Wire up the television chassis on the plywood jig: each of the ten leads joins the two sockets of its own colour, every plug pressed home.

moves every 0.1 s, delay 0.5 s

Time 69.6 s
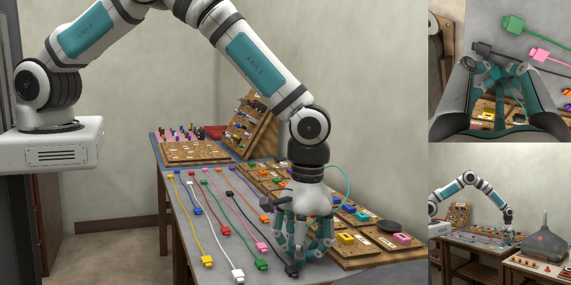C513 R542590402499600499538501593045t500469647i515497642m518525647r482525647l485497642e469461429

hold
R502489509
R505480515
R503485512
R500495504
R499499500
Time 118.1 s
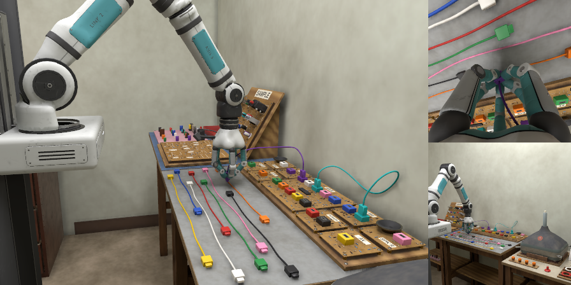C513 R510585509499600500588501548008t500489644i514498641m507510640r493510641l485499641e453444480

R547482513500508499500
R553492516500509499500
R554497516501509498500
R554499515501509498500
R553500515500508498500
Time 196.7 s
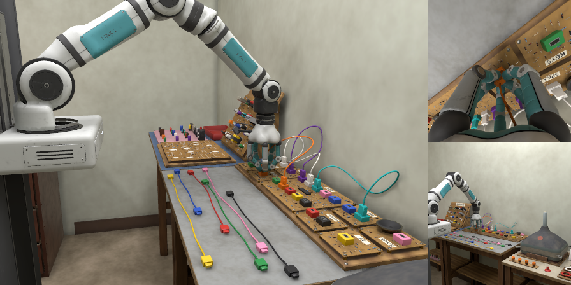C513 R540583519500600502598500521007t500491643i514500641m505511640r495511641l486500641e467460484

hold
R500499499500500500500
hold
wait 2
R499499499
hold
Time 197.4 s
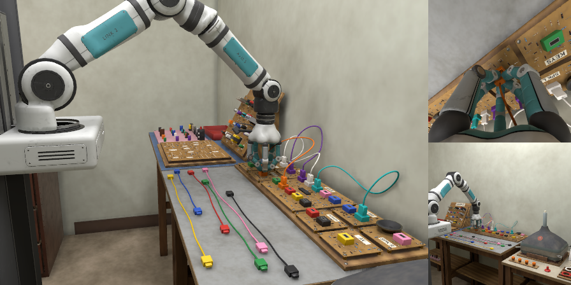C513 R540583519499600502598501521007t500490643i514500641m505511641r495511641l486500641e466459484

Rt500528476m482471468r518470467l536505468
Rm483471468r517470467
hold
Rt500517488i478504485m491482485r510481484l522504485
Rt500502499i497501499m501498499r499498499l503501499
Rt500499500i500500501m503500500r497500500l500500501
Ri500500499m503501500r497501500l499500500
Rt500500499i500500499m503500499
Rt500500499i500500499m502500500r498500500l500500499
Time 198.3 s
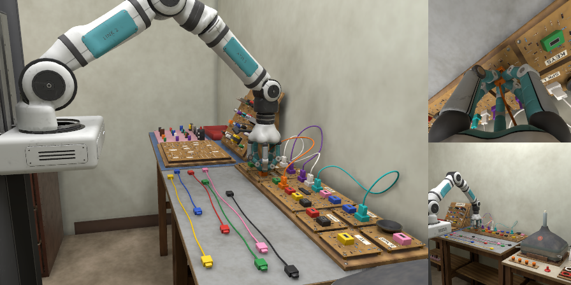C513 R540583519499600501598501522007t500490643i514500641m505511641r494511641l486500641e466459484

Rt500496499i503499499m503503500r497503500l497499499
Rt500485501i512494503m508510504r491510503l488494503
Rt500482502i516490504m510512504r490512504l484490504
Rt500487503i512492505m508509504r492509504l488492504
Rt500495502i505496503r497504503l495496503
Rm501501501
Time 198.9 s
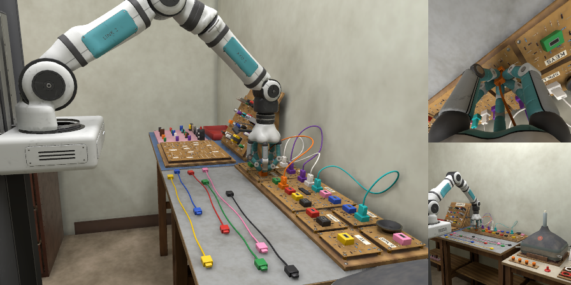C513 R540583519499600501598501522014t500487643i517499641m509513641r491513642l483499641e466459484

Ri498500501m500500501l502500501
Ri498500500
Ri498500500m499500501r501500500
hold
R500499499
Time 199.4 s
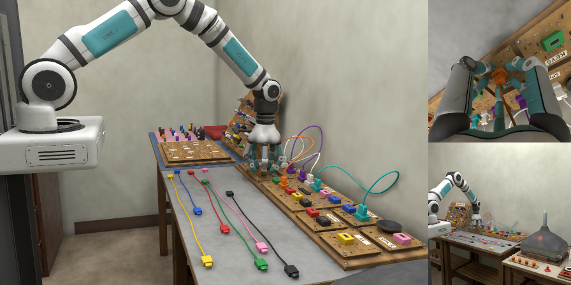C513 R540583519499600501598501521044t500471646i530491647m518524646r482524647l470490647e466459484

R501500499
R501501500501500500500
R500500500
R499497499
R499494499
R499491499
R500487499
R497483498
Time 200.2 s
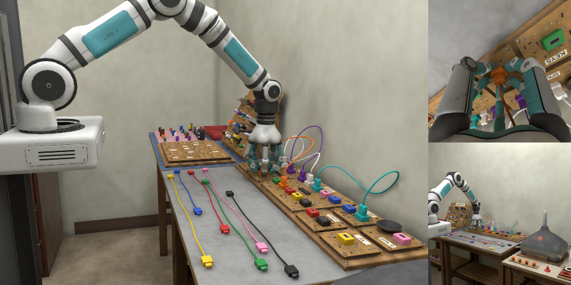C513 R540583519499600502598500522043t500471646i528491646m517524647r483524647l471490647e466459484

R491480496
R479479493
R462479487500499500500
R458483475500494500500
R469493455500485500500
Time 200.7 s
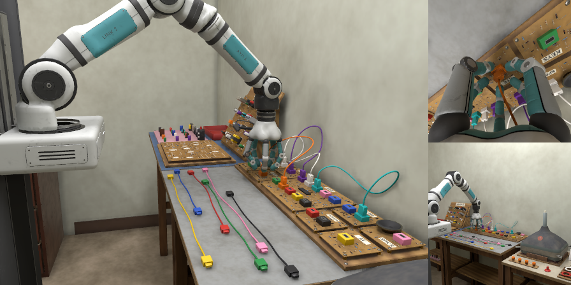C513 R540579519499600502598500522043t500471646i528491646m517524647r483524647l471490647e464456483

R483501441499478501500
R493503436499475501500
R499503435499473500500
R499504435499472500500
R499504435499471500500
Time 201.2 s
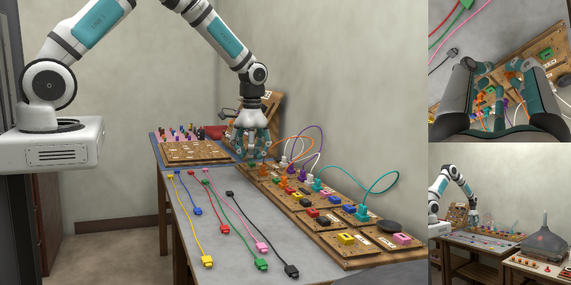C513 R524569511500600502596500528043t500471646i528491646m517524647r483524647l471490647e451442475

R500503435499470500500
R500503435499470500500
R500503435499470499500
R499503435499470499500
R499503435499471499500
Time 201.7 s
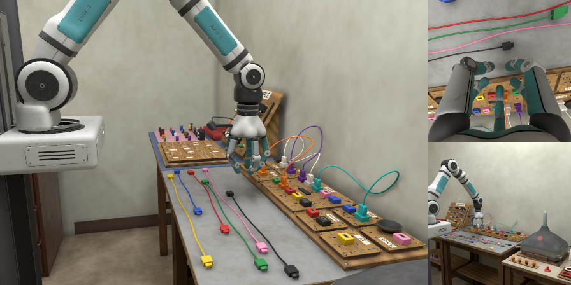C513 R521571476499600501571500571043t500471646i528491646m517524647r483524647l471490647e450438461

R500503435499472500500
R500504435499474500500
R500504436499477499500
R499504437499482499500
R499506446499488500500
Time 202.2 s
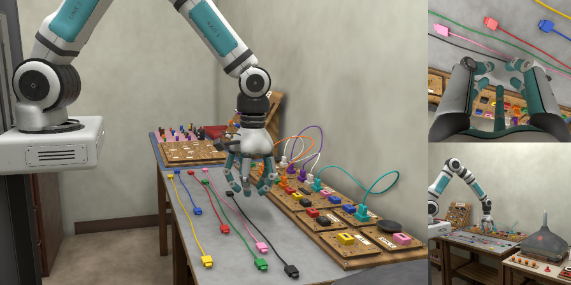C513 R521573440499600500521500598043t500471646i528491646m517524647r483524647l471490647e450438447

R500509464
R500509481
hold
R499500499
hold
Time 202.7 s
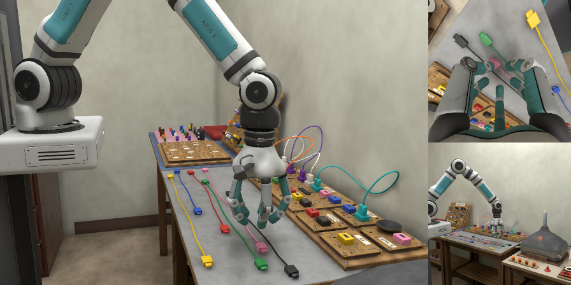C513 R520576405500600500480500598043t500471646i528491646m517524647r483524647l471490647e453443432

hold
hold
hold
hold
R500499501
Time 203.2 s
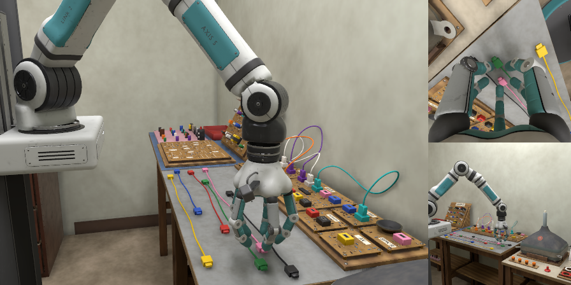C513 R520579398500600499477501597043t500471646i528491646m517524647r483524647l471490647e454445429

hold
R499499501
hold
hold
Rt500499500i499500500m496494500r504494500l502501500
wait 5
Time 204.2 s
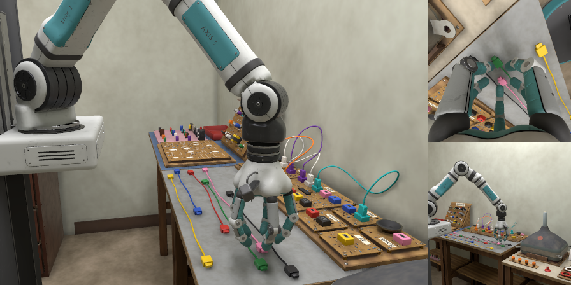C513 R520579398500600499477501597042t500471646i528491646m517524647r483523647l472491647e454445429

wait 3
R498506500
R498514500
R498517500500499500500
R499515499500499499500
R498513500
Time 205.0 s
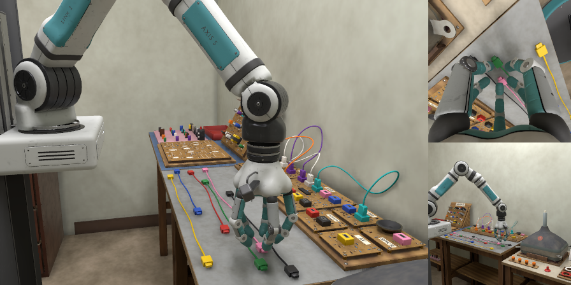C513 R520579398500600499477501597035t500470646i527491646m513518647r487518647l473491647e454445429

R499511500
R499508500
R499504500
R499501501
R499500501
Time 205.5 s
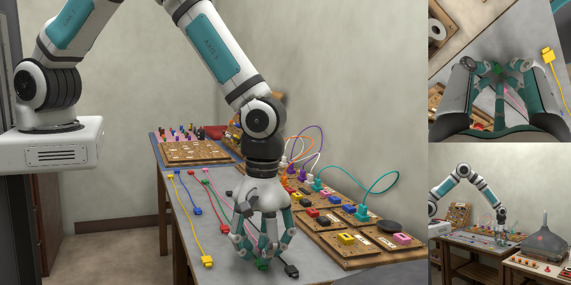C513 R520588398501600499476501597035t500470646i527491646m513518647r487518647l473491647e458449427

hold
Rt500500501
Ri490503500l509503501
Ri489504500l512504498
Ri481506490l519506490
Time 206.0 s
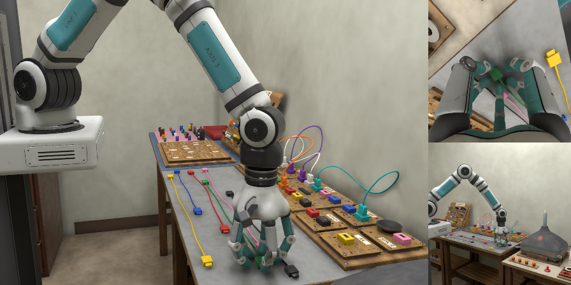C513 R520590398501600499476501597035t500469646i527491646m513518647r487518647l473491647e459450427

Rt500500499i481506489l519506489
Ri482506488l518506488
Rt500500498i482504487l518504487
Rt500499500i481502488l518502488
Rl518500488
Rt500500501
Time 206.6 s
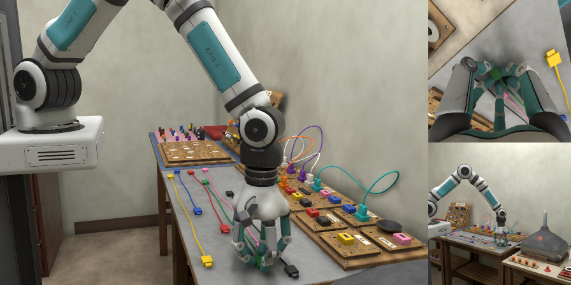C513 R520590398501600499476501597035t500470647i515496643m513518647r487518647l485497643e459450427

hold
hold
hold
R497489508
R495481515
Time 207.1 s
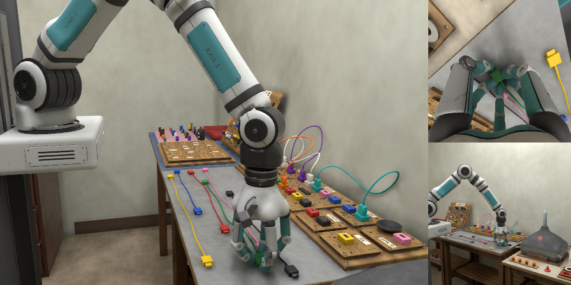C513 R520590398501600499476501597035t500469647i515498642m513518647r487518647l486499642e459450427

R496485512
R498494505
hold
hold
hold
Rm505506500r495506500
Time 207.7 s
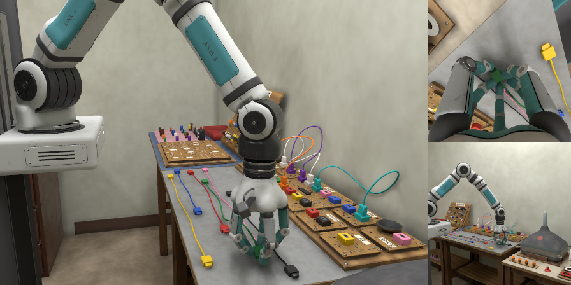C513 R519585402501600499477501597035t500470647i515498642m513518647r487518647l486499642e456446430

hold
hold
hold
hold
hold
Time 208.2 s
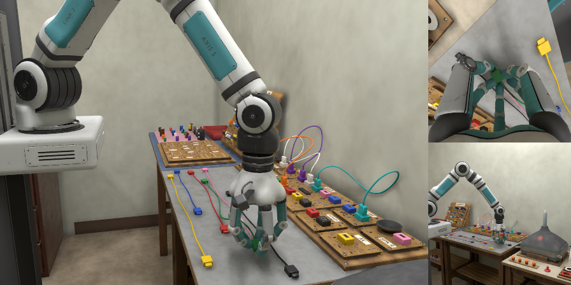C513 R519585402501600499476501597036t500470647i515498642m514519647r486519647l486499642e456446430

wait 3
Rt500514502m494492501r506492501
Rt500523495m489485493r511486493
Rt500529487m488484490r512484490
Rt500533478m488484489r512484489
Rt500529481i481498489m489485488r511485488l518497490
Rt500522485m490484488r509484488
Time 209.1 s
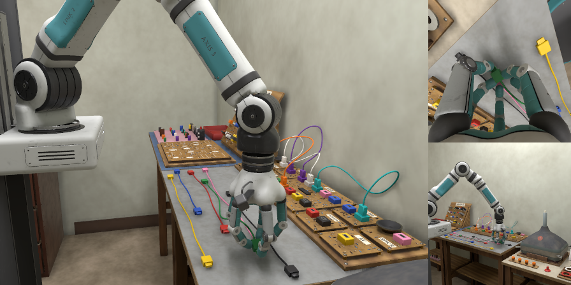C513 R519585402501600499476501597037t500475649i515499642m516522648r484522647l486499642e456446430

Rt500516489i479498487m492484487r508483487l519498488
Rt500515490
hold
hold
hold
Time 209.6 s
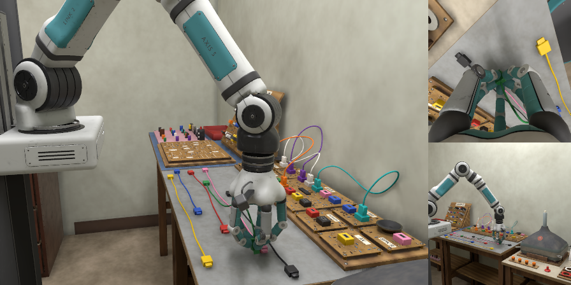C513 R519585402501600499476501597010t500490643i515501642m507512641r493512641l486501641e456446430

hold
hold
hold
hold
R499491500t500508496i489499496m497496499r503495499l509499497
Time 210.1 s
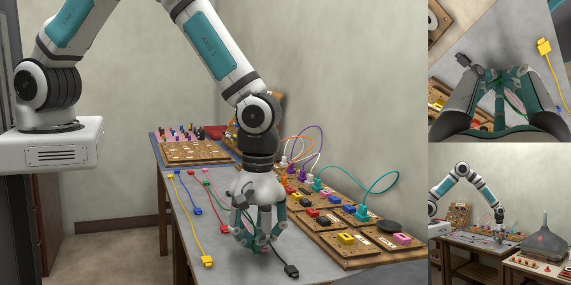C513 R519585402501600499476501597008t500488644i515499642m507510640r493510640l486499641e456446430

R500480503500501500500t500521485i473505481m487482485r513482485l525504483
R501468514500505500500t500530474i462508465m480472470r520472470l536507467
R503463528501511501500t500531473i462508464m481472469r520472468l536507466
R505472545501519501500m482473470r519473469
R507485557501525501500t500530474i463507465
R508494563502528501500
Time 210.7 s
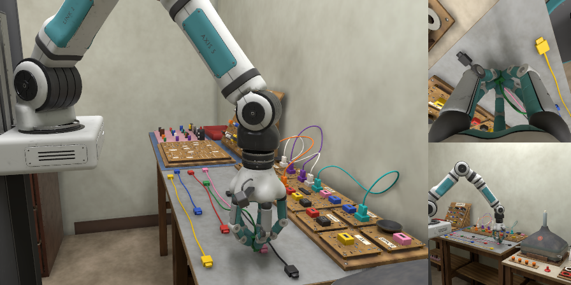C513 R519579403501600499478501598007t500488645i515499642m506509640r493509640l486499641e454444431

R507498563502530500500
R507499563502532500500
R507499563503533500500
R508500563503533500500
R508500563502533499500
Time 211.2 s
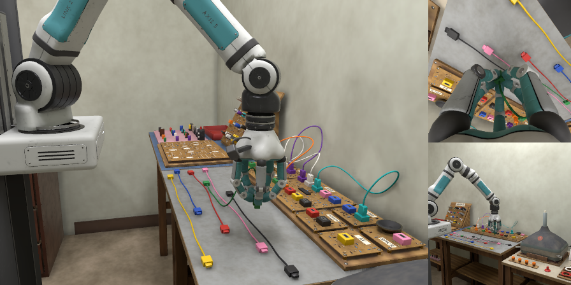C513 R523569428499600501515500599006t500488644i514500642m505509640r494509640l486499641e449438444

R508499563502532499500
R509499563503531499500
R515499560503530499500
R523499556502527499500
R534502545501521499500
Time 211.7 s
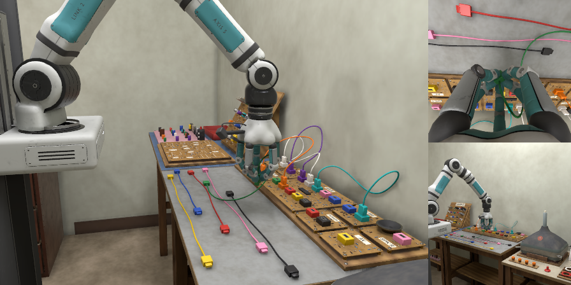C513 R528569467501600503573497568006t500488644i514500642m505509640r494509640l486499641e451438457

R540505531501515499500i463506465
R530510516502508499500i462507464m481473469l537507466
R514513505
R504508500
hold
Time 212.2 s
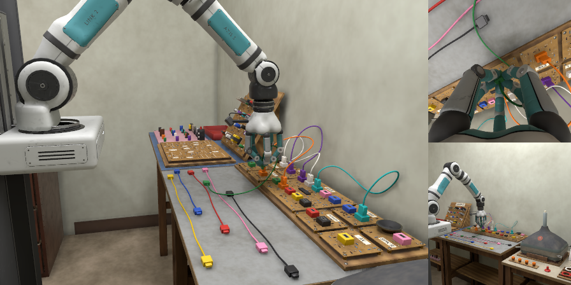C513 R542570496505600504596494526006t500488644i514500642m505509640r494509640l486499641e458445470

hold
hold
hold
hold
R500499497
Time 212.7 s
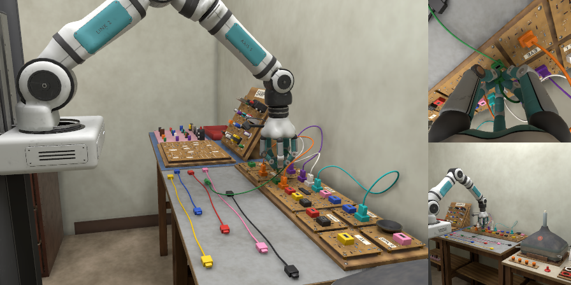C513 R548574500505600505597494522006t500488644i514500642m505509640r493509640l486499641e465452473

hold
hold
hold
Rt500531474i493501493r520473469l507501493
Ri509497500l491497500
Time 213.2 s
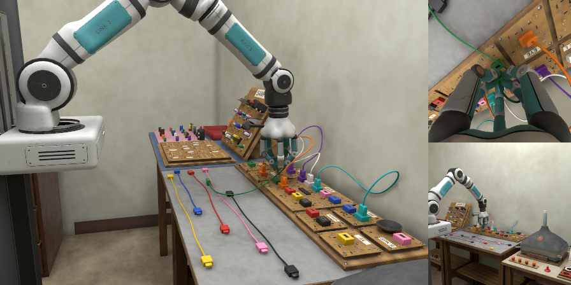C513 R548574499506600505597493522006t500488644i514500642m505509640r493509640l486499641e465452472

Rl487496503
Ri509497499l480494508
Ri509496499l480493507
Ri507497500l479493505
Ri504498501m482474470l478492503
Rl478493502
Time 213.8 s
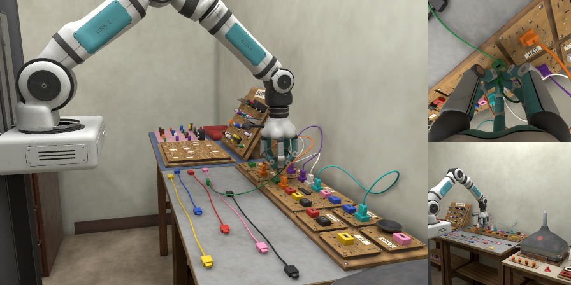C513 R548574499506600505597493522006t500487645i521498641m505509640r493508640l478496642e465452472

Rt500532473l478492500
Rl478493498
hold
hold
R499503500499500502500
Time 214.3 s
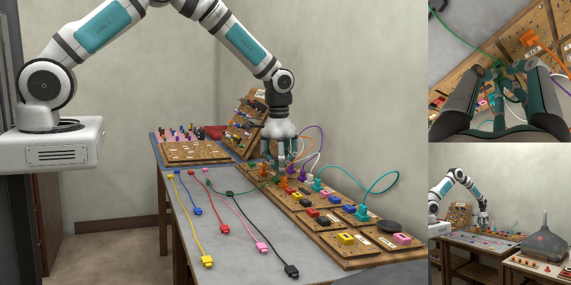C513 R548574499506600505597493522006t500487645i528495641m505509640r493508640l449486650e465452472

R499508501498500503500
R500510501498500502500
R500508500
R499505499
R499504499
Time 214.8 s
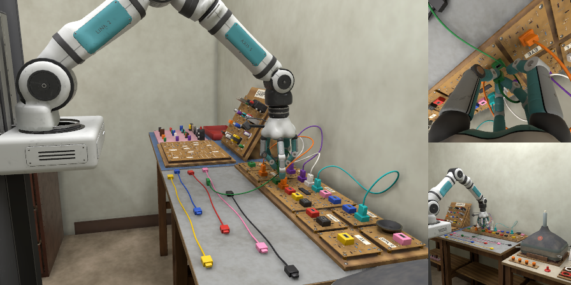C513 R548575499504600504597495522006t500487645i528495641m505509640r493508640l428480648e465453473

R499504499
R499504499
R499502499
hold
hold
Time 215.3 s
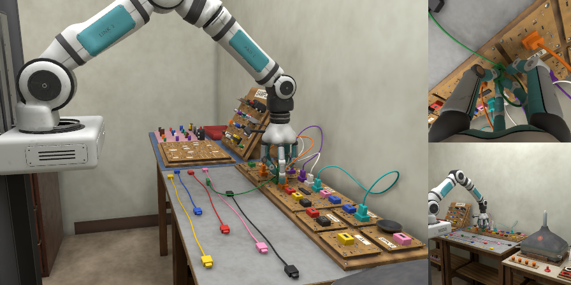C513 R548580499503600503598497522006t500487645i528495641m505509640r493508640l428479648e468456474

hold
R499501499
R499502499
R499504499
R499506499
R499508499
R498510499
R499511499
R499511499
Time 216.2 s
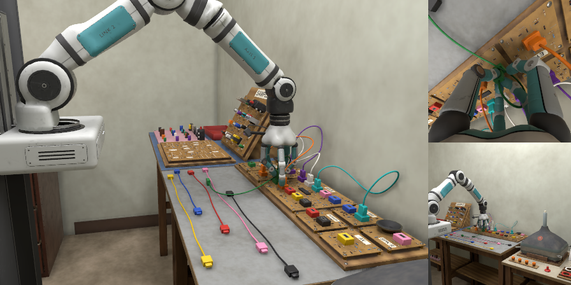C513 R548580500503600503598497522006t500487645i528495641m505508640r493508640l428479648e468457474

R498511499
R498513499
R498515499
R498518499
R498520499
